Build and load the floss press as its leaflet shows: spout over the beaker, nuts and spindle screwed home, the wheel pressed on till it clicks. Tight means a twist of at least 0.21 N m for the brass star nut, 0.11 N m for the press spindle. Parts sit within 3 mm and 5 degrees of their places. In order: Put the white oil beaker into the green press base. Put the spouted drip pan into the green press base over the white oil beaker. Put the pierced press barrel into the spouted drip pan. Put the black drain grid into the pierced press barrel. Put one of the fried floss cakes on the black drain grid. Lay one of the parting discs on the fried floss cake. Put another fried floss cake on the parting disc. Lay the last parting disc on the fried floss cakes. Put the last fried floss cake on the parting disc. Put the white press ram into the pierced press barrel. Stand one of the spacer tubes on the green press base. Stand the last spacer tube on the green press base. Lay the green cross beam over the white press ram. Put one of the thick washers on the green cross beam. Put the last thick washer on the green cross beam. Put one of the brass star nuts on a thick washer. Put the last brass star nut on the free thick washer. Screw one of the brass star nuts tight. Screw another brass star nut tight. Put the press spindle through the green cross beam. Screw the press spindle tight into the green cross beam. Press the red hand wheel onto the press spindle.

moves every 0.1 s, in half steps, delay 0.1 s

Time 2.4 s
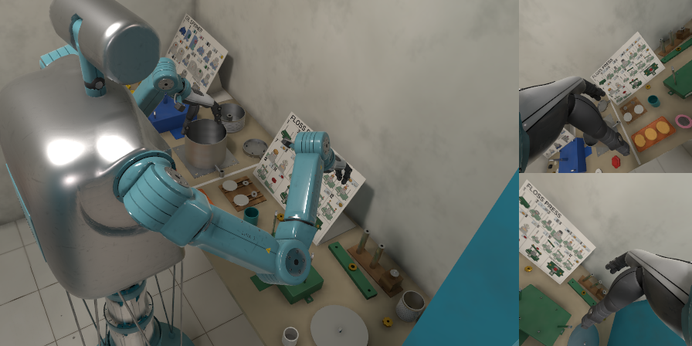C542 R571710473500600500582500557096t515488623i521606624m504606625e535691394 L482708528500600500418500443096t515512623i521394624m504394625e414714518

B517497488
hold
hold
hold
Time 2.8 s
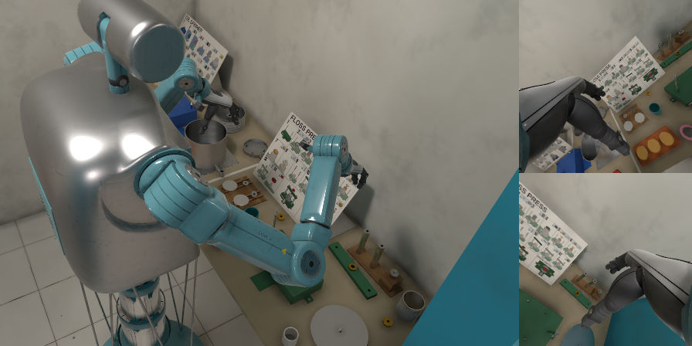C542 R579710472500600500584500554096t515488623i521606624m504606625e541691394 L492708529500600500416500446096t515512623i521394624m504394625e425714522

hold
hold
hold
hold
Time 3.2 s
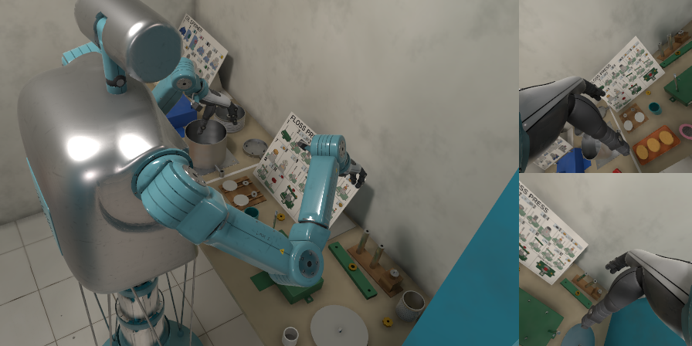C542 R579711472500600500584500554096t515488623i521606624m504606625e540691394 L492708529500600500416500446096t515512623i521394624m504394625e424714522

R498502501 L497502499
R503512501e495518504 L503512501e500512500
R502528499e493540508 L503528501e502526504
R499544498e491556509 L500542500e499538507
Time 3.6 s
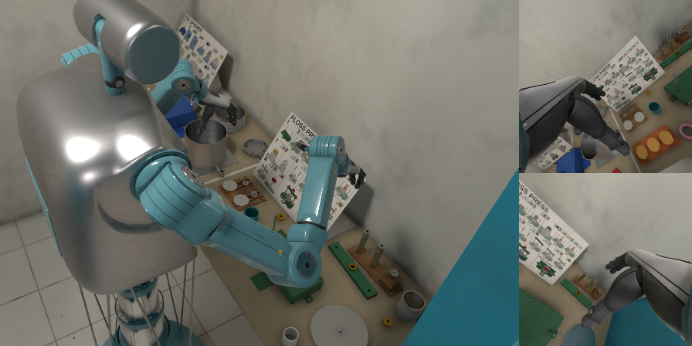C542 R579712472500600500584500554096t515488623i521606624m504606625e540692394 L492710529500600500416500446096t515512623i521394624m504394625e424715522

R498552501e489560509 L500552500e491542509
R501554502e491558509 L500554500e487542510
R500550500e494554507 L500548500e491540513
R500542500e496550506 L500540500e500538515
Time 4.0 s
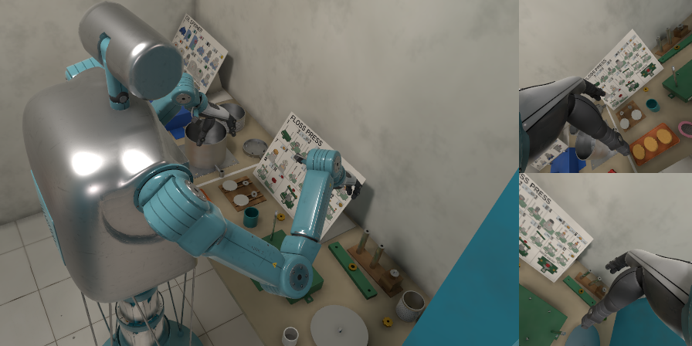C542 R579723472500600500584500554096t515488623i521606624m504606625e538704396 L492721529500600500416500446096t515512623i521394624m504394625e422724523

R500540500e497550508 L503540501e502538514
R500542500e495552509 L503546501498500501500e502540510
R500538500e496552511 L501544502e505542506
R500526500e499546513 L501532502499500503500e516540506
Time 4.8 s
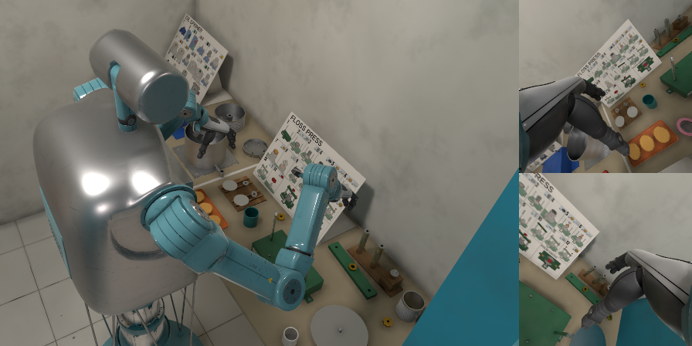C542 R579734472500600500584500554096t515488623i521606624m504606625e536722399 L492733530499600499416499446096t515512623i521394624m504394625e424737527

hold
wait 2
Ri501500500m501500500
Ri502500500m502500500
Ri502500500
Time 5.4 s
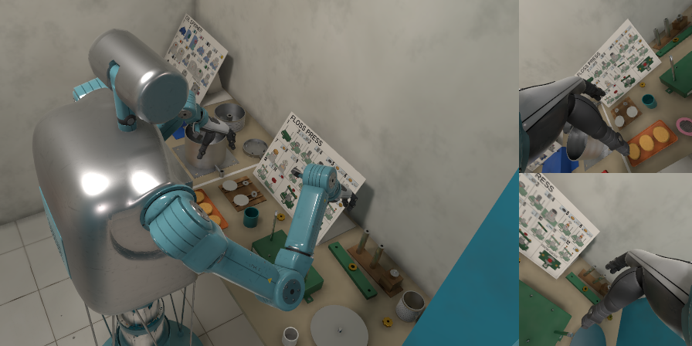C542 R579734472500600500584500554096t515488623i522605624m505606625e536722399 L492733529499600499416499446096t515512623i521394624m504394625e424737527

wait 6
Li501500500m501500500
Li502500500
Li502500500m502500500
hold
hold
hold
hold
R494514487500498500500t500502501i500494501m500497500
R489530472500496500500t500508501i500489501m500492500
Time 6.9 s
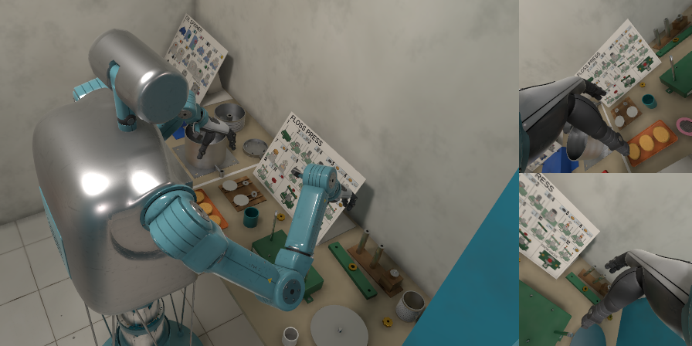C542 R579734472500600500584500554096t515488623i523606624m506606625e536722399 L492733529499600499416499446096t515512623i523394624m506394625e424737527

R483548453500494500500t500512501i501486501m500488500
R480560441500492500500t500513501i501488500m500488500
R476572432500492500500i500496500m500488500
R473578426500492500500i500496500m500495500
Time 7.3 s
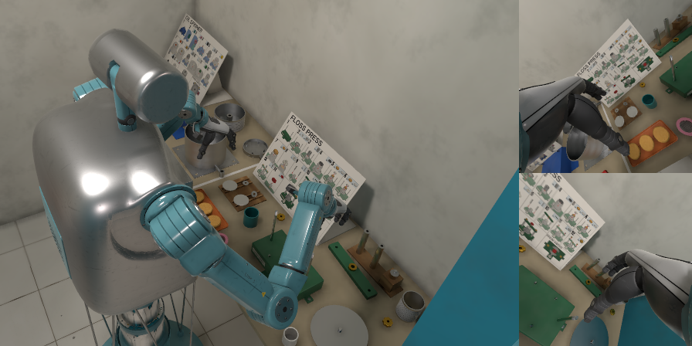C542 R575744463500600500582500558078t515499626i524590626m506594625e531726387 L492733529499600499416499446096t515512623i523394624m506394625e424737527

R472580425500492500500t500503498i500497500m501495500
R474580424500492500500t500498500i500498500
R474580424500492500500t500509500i499493500m500492499
R472580425500492500500t500503500i500499500m500498500
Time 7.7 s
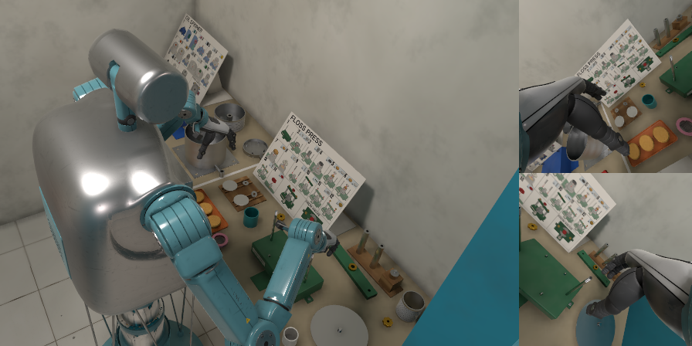C542 R570760447500600500578500563067t515504625i524586626m507587625e520729368 L492733529499600499416499446096t515512623i523394624m506394625e424737527

R472580425499492503500t500502499
R472580423498492501500t500499500
R473580422500492500500m500501500
R473578426500490500500t500501500
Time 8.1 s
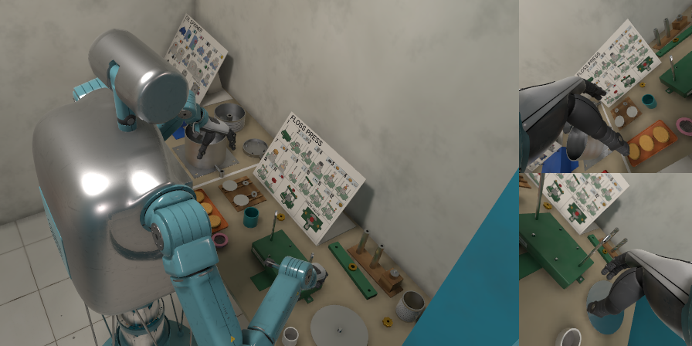C542 R564777431500600500574500567062t515508624i524585626m507585625e510725351 L492733529499600499416499446096t515512623i523394624m506394625e424737527

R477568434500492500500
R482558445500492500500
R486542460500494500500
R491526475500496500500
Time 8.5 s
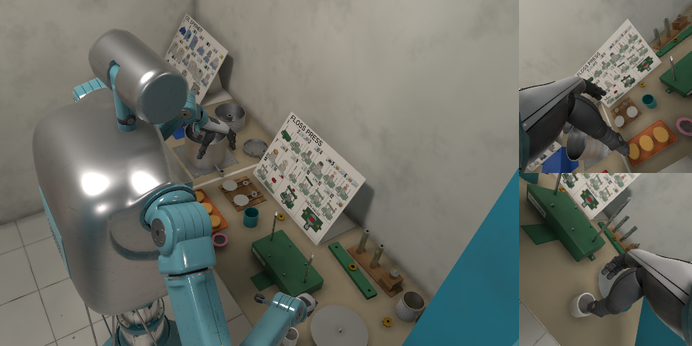C542 R559792417500600500569500572061t515509625i524585626m507585625e504719342 L492733529499600499416499446096t515512623i523394624m506394625e424737527

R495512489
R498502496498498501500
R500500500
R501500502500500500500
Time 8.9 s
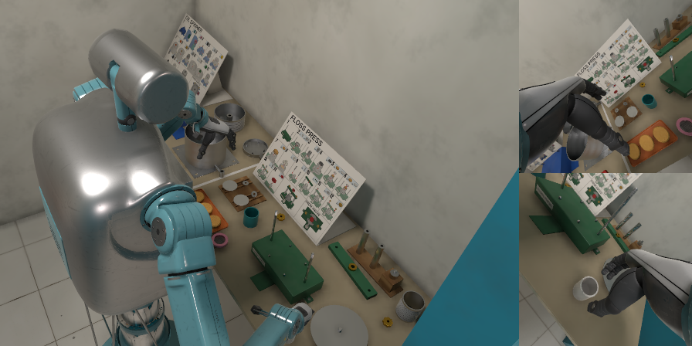C542 R557796413500600500568500574061t515509625i524585626m507585625e504718341 L492733529499600499416499446096t515512623i523394624m506394625e424737527

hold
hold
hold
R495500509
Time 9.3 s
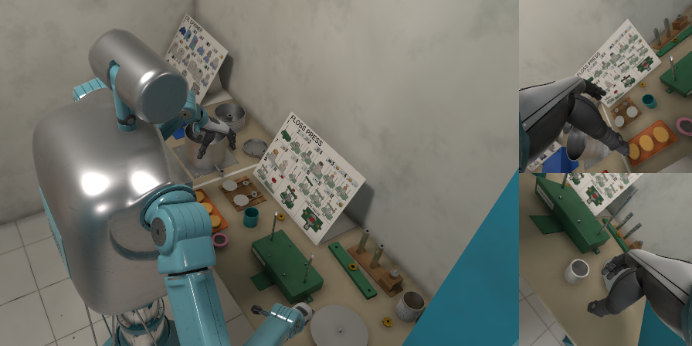C542 R557796414500600500568500574061t515509625i524585626m507585625e504718341 L492733529499600499416499446096t515512623i523394624m506394625e424737527

R488500523
R481500535
R477502541
R476506544
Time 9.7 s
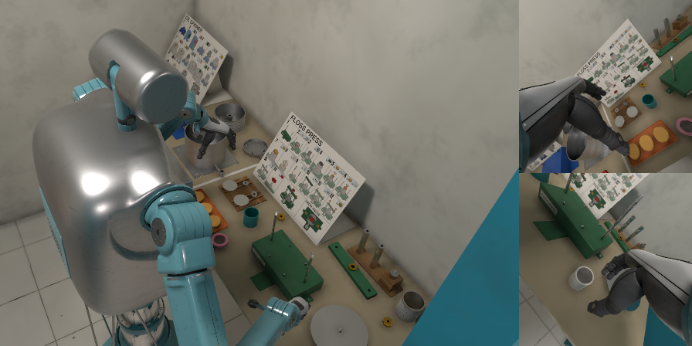C542 R554796419500600500568500574061t515509625i524585626m507585625e502721343 L492733529499600499416499446096t515512623i523394624m506394625e424737527

R478512543500498500500
R484526532
R490538516
R496534506
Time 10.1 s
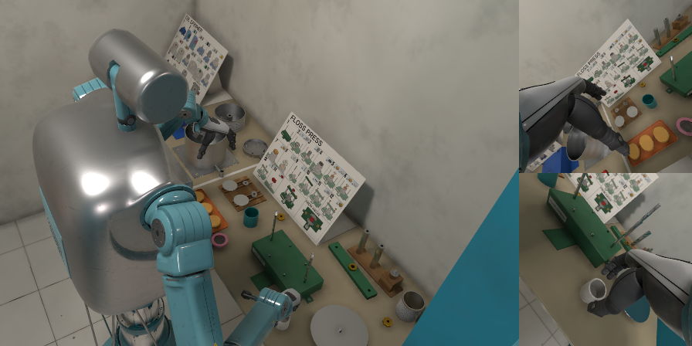C542 R550800427500600500567501574061t515509625i524585626m507585625e499728349 L492733529499600499416499446096t515512623i523394624m506394625e424737527

R499522503
hold
hold
hold
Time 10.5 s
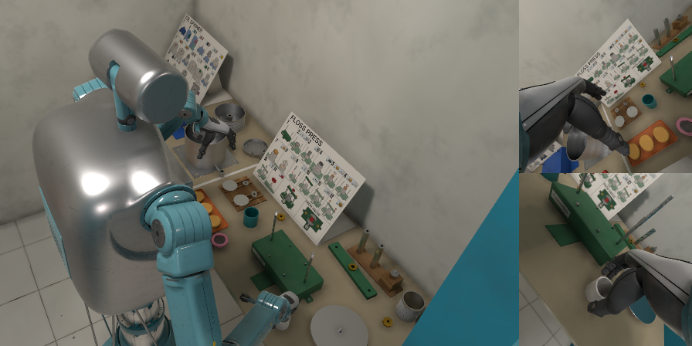C542 R550804427500600500567500574061t515509625i524585626m507585625e498730352 L492733529499600499416499446096t515512623i523394624m506394625e424737527

Rt500505500i500495500m500495500
hold
Rm500495500
Rt500504500i500495500m500495500
Rt500504500i500495500m500495500
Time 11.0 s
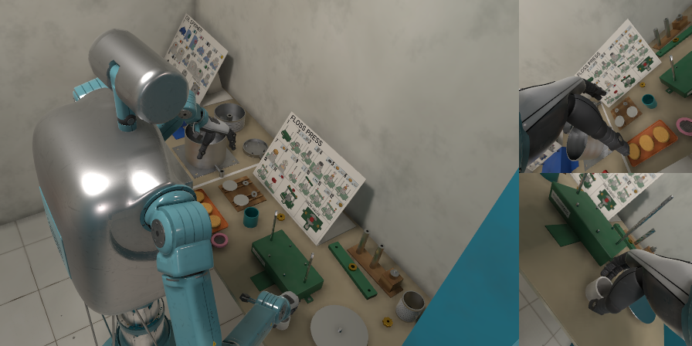C542 R550804427500600500567500574052t515513625i524580626m507580625e498730352 L492733529499600499416499446096t515512623i523394624m506394625e424737527

Rt500504500i500495500m500495500
Rt500504500i500494500m500495500
Rt500504500i500494500m500495500
Rt500504500i500494500m500495500
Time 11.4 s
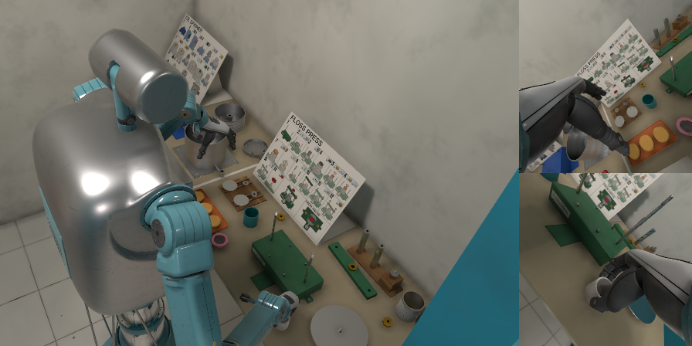C542 R550804427500600500567500574041t516518625i524573626m506574625e498730352 L492733529499600499416499446096t515512623i523394624m506394625e424737527

Rt499499500i500494500m500501500
Rt500502500i500499500m500499500
Rt500509499i499497499m500496499
Rt501515497i499496498m500493498
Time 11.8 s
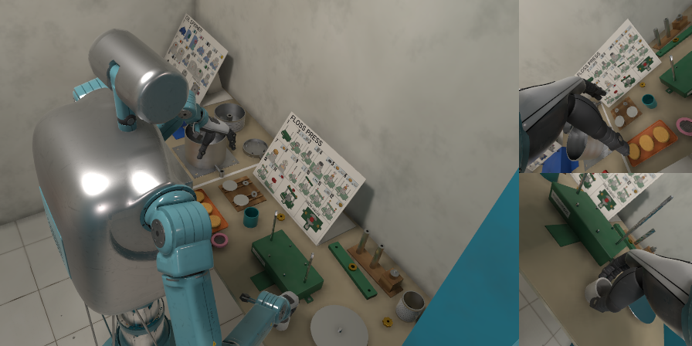C542 R550804427500600500567500574040t515517625i524569626m507573626e498730352 L492733529499600499416499446096t515512623i523394624m506394625e424737527

Rt501511498m500495498
R500496500500496500500t501511498i500495499m500494498
R500488500500486500500
R502476499500476500500i499495499
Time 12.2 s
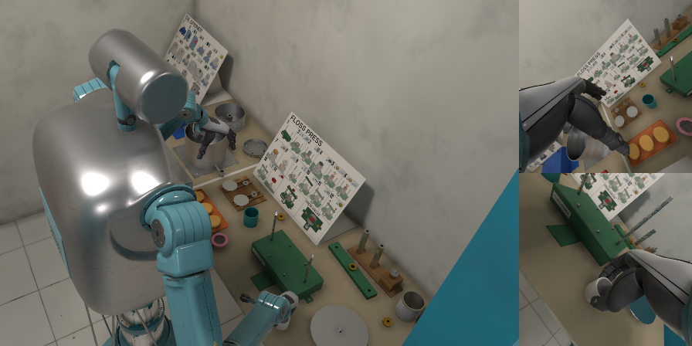C542 R550803427500600500565500576037t515519624i524570625m507572625e499729352 L492733529499600499416499446096t515512623i523394624m506394625e424737527

R501462502500468500500t501511498
R500448504501462502500t501512498i499494499
R495438509501462502500t501513498m499493498
R494436516501462502500t501515497i499493499m499492498
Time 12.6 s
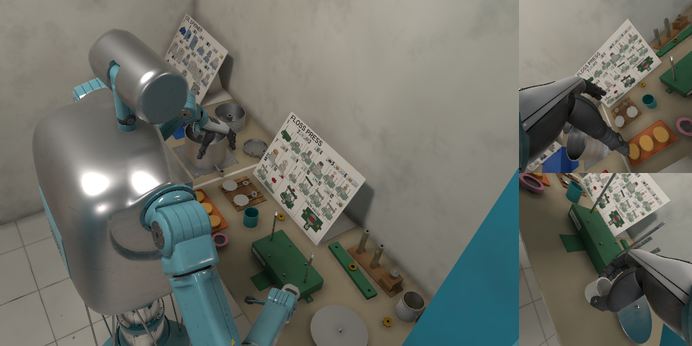C542 R550794428500600500545500589037t516519624i524569625m507572625e510720346 L492733529499600499416499446096t515512623i523394624m506394625e424737527

R489440525500462500500t501516497
R486450537500462500500i499493498
R481462550501460502500
R478478558501460502500
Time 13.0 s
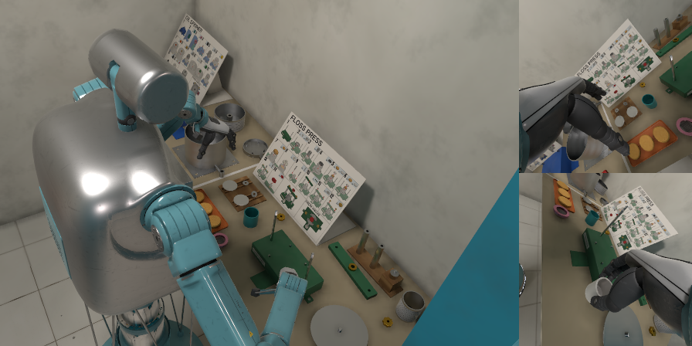C542 R547783434500600500519500598036t516519624i524569625m506572625e521712345 L492733529499600499416499446096t515512623i523394624m506394625e424737527

R475494562501462502500
R475508562500462500500
R475516562500462500500
R477522561500462500500
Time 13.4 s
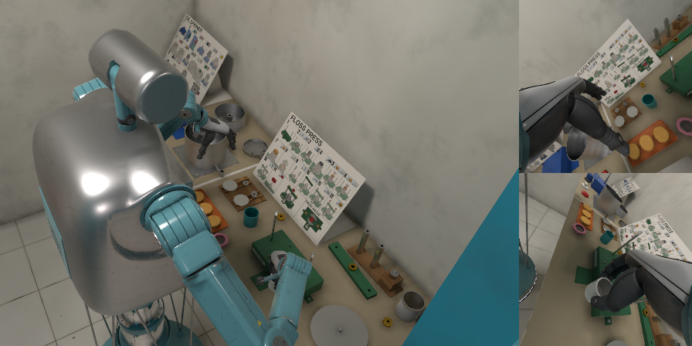C542 R542782447500600500490500599036t516519624i524569625m506572625e527716355 L492733529499600499416499446096t515512623i523394624m506394625e424737527

R478528558500462500500
R479534556500462500500
R480538553500462500500
R483540541500466500500
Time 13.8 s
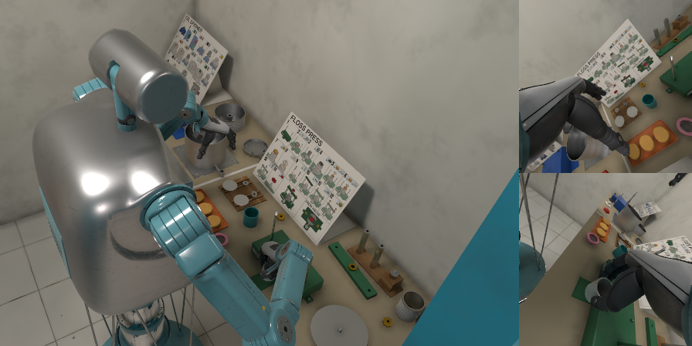C542 R538788458500600499465501594036t516519624i524569625m506572625e530723370 L492733529499600499416499446096t515512623i523394624m506394625e424737527

R491540524500472500500
R497536512502482499500
R497526503500492500500
R498514501500498500500
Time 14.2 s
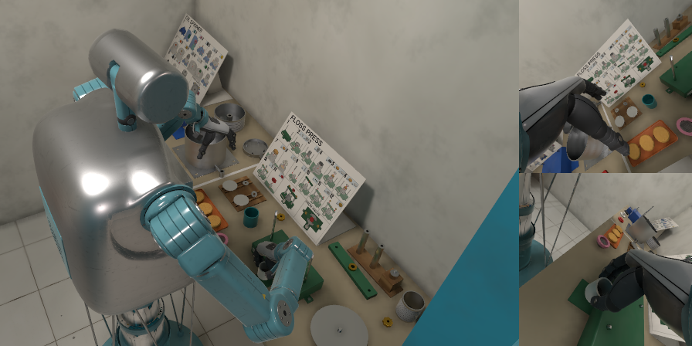C542 R536797464500600500446500584036t516519624i524569625m506572625e530726382 L492733529499600499416499446096t515512623i523394624m506394625e424737527

hold
hold
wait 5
R499506498
R497512497
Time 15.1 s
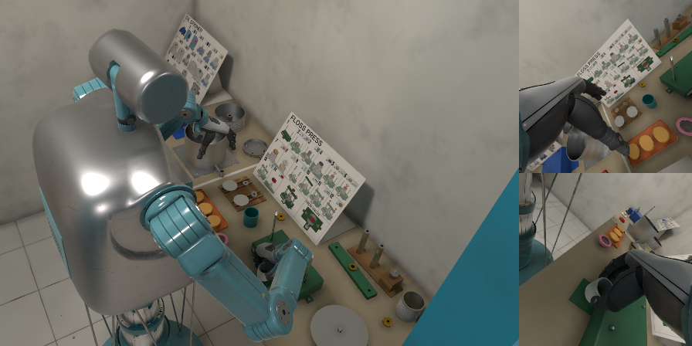C542 R536798464500600500446500584036t516519624i524569625m506572625e530727382 L492733529499600499416499446096t515512623i523394624m506394625e424737527

R495520498
R497526499
R500522500
R500512500
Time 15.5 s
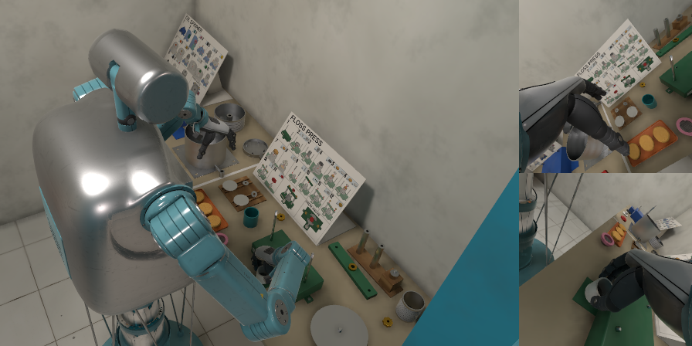C542 R535802464500600500446500584036t516519624i524569625m506572625e528728383 L492733529499600499416499446096t515512623i523394624m506394625e424737527

R500504500
hold
hold
Rt500516497
hold
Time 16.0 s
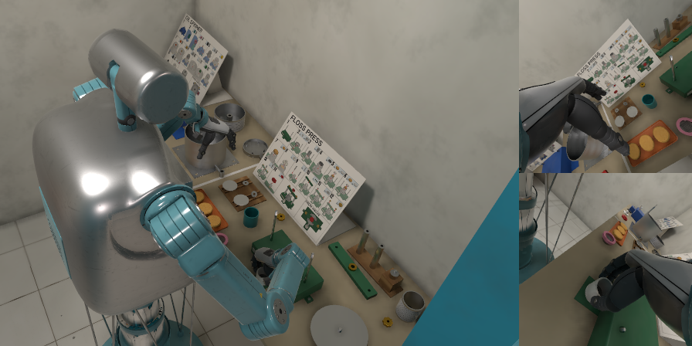C542 R535803464500600500446500584036t516519624i524569625m506572625e528728384 L492733529499600499416499446096t515512623i523394624m506394625e424737527

hold
R501502497
R502502495
hold
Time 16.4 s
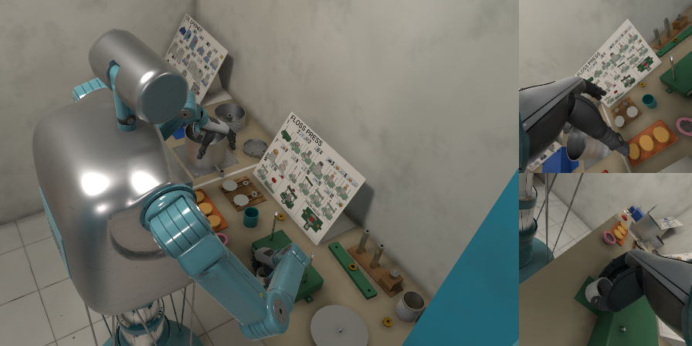C542 R535803464500600500446500584036t515519624i524569625m506572625e528728384 L492733529499600499416499446096t515512623i523394624m506394625e424737527

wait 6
Rt501508499i499497500m500496499
Rt501500500i500499500m500499500
Rt500499500i500501500m500501500
Rt500499500i500501500m500502500
Rt500499500i500502500m500502500
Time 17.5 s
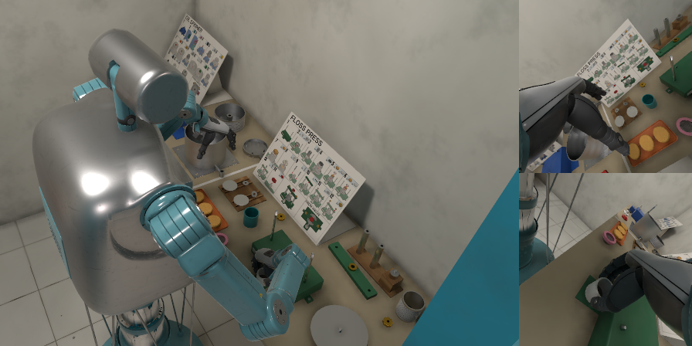C542 R535803463500600500446500584039t515517624i524570625m506573625e528728383 L492733529499600499416499446096t515512623i523394624m506394625e424737527

R500500500t500498500i500503500m500503500
Rt500492500i500511500m500508500
Rt500494500
hold
hold
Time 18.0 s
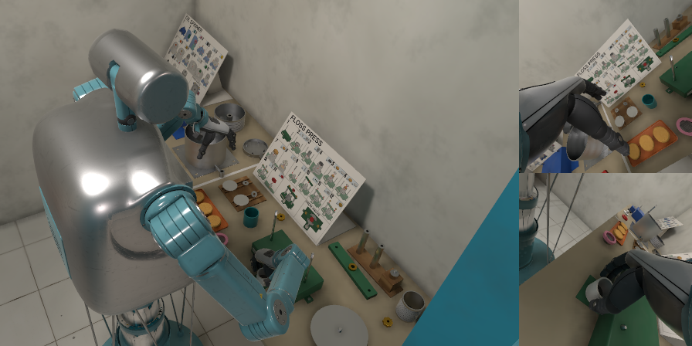C542 R535803463500600500446500584053t515512624i524580625m506581626e528728383 L492733529499600499416499446096t515512623i523394624m506394625e424737527

hold
hold
R500494500 L507500506
R500482500 L522500514
R503464501500504500500 L541500528
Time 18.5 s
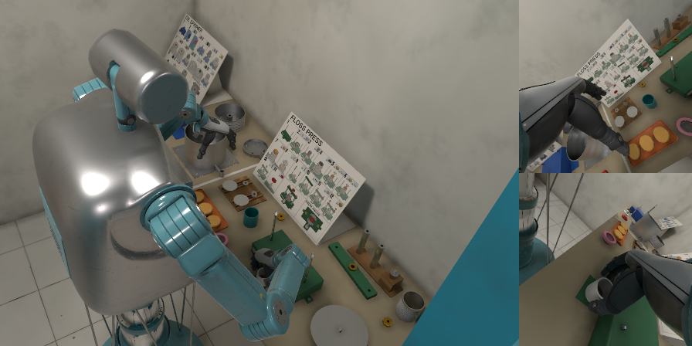C542 R535803463500600500446500584056t515511624i524582625m506582626e528728383 L492733530499600499416499446096t515512623i523394624m506394625e424737527

R505444502500514500500 L560500541
R510430507500524500500 L564500544
R517420512501532502500 L553500535
R523414516501536502500 L534498522
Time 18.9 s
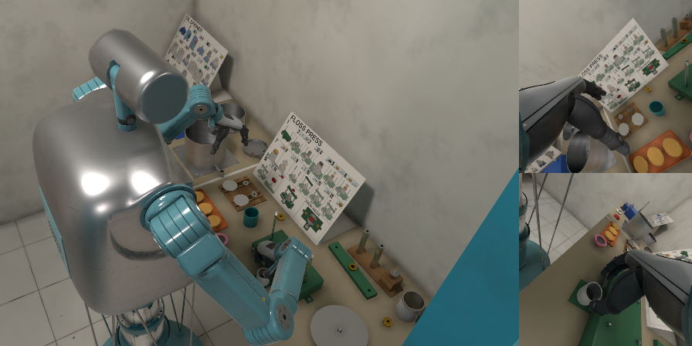C542 R537792464500600500454501589056t515511624i524582625m506582626e530725378 L504733537498600499416498446096t515512623i523394624m506394625e432735530

R524414515500538500500
R525414517500538500500 L503500501
R525414517500538500500
R526414519500538500500
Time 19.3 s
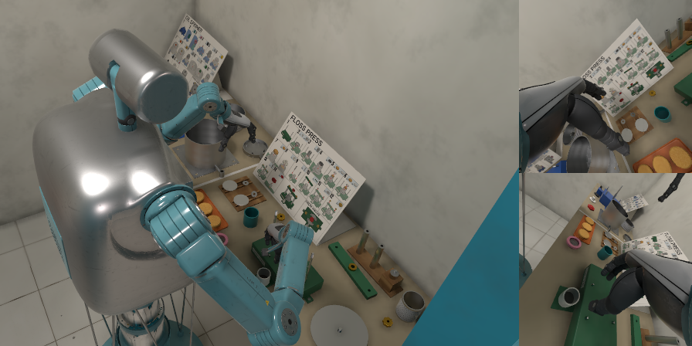C542 R541776467500600500477500597056t515511624i524582625m506582626e533722375 L508733540499600499416498446096t515512623i523394624m506394625e435733531

R526416519500538500500
R526418519501538502500
R525420517501538502500
R522432514500534500500
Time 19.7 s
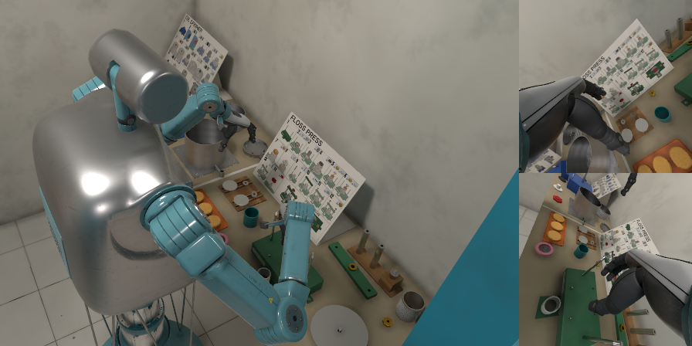C542 R547755471500600500508500600056t515511624i524582625m506582626e536719377 L508733540499600499416499446096t515512623i523394624m506394625e435733531

R517448512500528500500
R510466508500520500500
hold
hold
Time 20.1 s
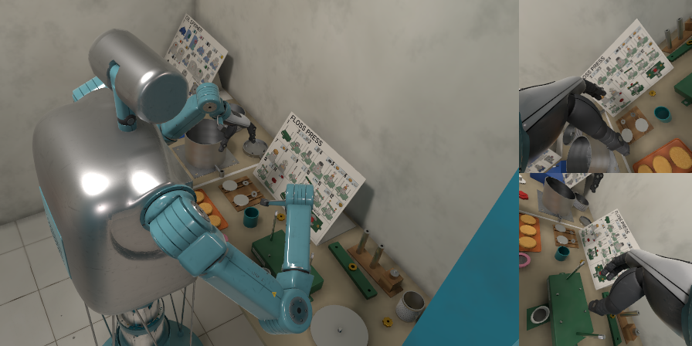C542 R551744473500600501528500596056t515511624i524582625m506582626e538718382 L508733540499600499416499446096t515512623i523394624m506394625e435733531

R500500500
hold
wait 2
Re503506503 Le504504505
hold
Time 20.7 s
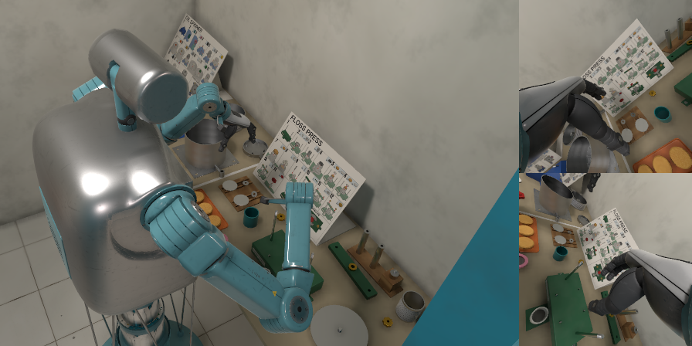C542 R551743474500600500530500596056t515511624i524582625m506582626e539718382 L508733540499600499416499446096t515512623i523394624m506394625e435733531

R500498500e506510504 L501498502e511510504
Re507510506 Le513510505
Re509514505 Le514514507
Re510514507 Le517514508
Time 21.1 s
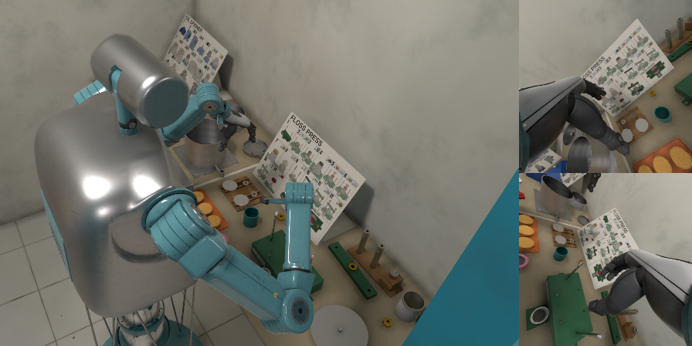C542 R551743474500600500530500596056t515511624i524582625m506582626e540720382 L508733540499600499416499446096t515512623i523394624m506394625e437735532

Re510516508 Le519516507
Re512518508 L502496499e514508527
Re513518509 Le498488564
Re516520510 L498500501500500500500e491476583
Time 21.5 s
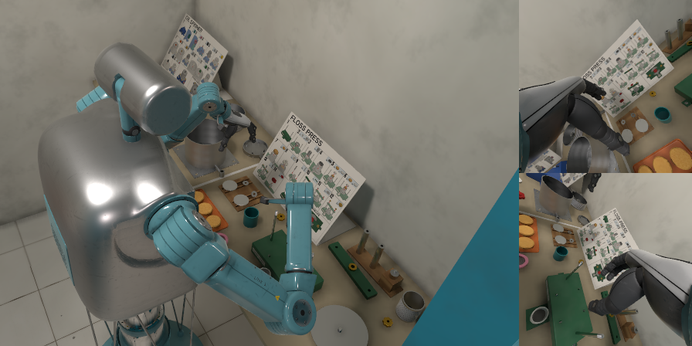C542 R551743473500600500530500596056t515511624i524582625m506582626e542723384 L508733540499600499416499446096t515512623i523394624m506394625e440738535

Re517522512 Le494478575
Re517524514 Le500480564
Re518524516 Le504478557
R500498500e518524516 Le505478555
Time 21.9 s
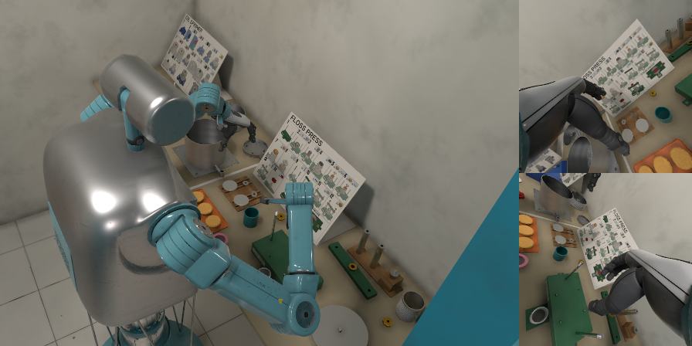C542 R551743473500600500530500595056t515511624i524582625m506582626e545728386 L508733540499600500416499446096t515512623i523394624m506394625e439733550

Re520526520 Le509478549
Re521526521 Le509480544
Re522526521 Le509482540
Re522524521 Le510482537
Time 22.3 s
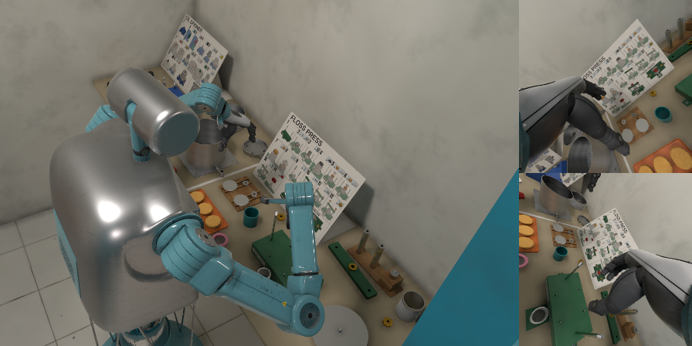C542 R551743474500600500530500596056t515511624i524582625m506582626e549734389 L508733540499600500416499446096t515512623i523394624m506394625e441729561

Re521524523 Le510482533
Re521524523 Le511484528
Re522522525 Le510486526
Re522522525 Le511486524
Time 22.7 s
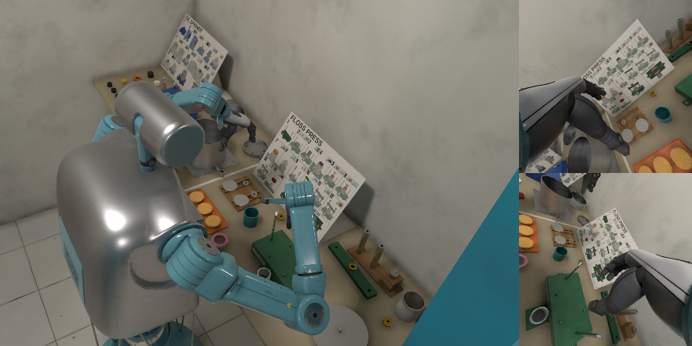C542 R551743474500600500530500596056t515511624i524582625m506582626e554739394 L508733540499600500416499446096t515512623i523394624m506394625e443725568

Re523520527 Le509486520
Re523520527 Le510490517
Re523520527 Le509492516
Re524518529 Le510494513
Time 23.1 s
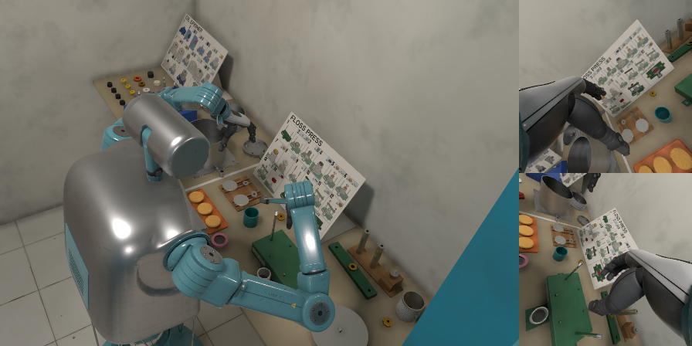C542 R551743473500600500530500596056t515511624i524582625m506582626e559744399 L508733540499600500416499446096t515512623i523394624m506394625e445723573

Re522518529 Le510494513
Re522516529 Le509496511
Re522514529 Le509496509
Re522512529 Le509498509
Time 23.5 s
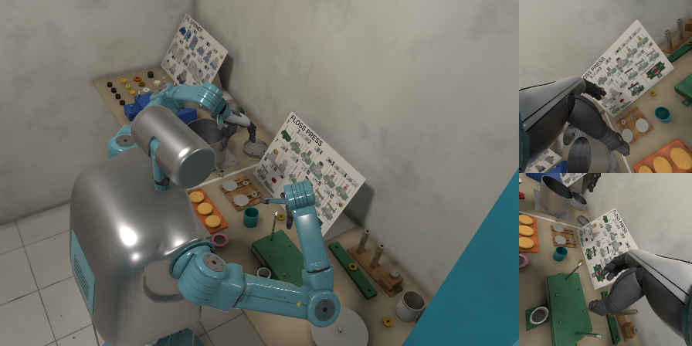C542 R551743473500600500530500595056t515511624i524582625m506582626e564748405 L508733540499600499416499446096t515512623i523394624m506394625e447721575

Re523510527 Le508500507
Re525504522 L500500500e508500507
Re525500517 Le509500505
Re525496513 Le509502505
